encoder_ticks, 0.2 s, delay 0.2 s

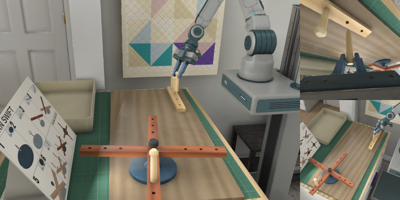R joints 92 42 64 143 -28 6 -48, 405 -105 963, 46 35 -82, -60 80 0, 23. Torso joints 585. Base. Camera 734 1203 1418, -14 -91 -40, -99 14 1
3098,2525,2778,3676,1729,2120,1501,23,585,0,0,2048

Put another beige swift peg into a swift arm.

2919,2378,2787,3676,1876,2035,1664,21,585,0,0,2048
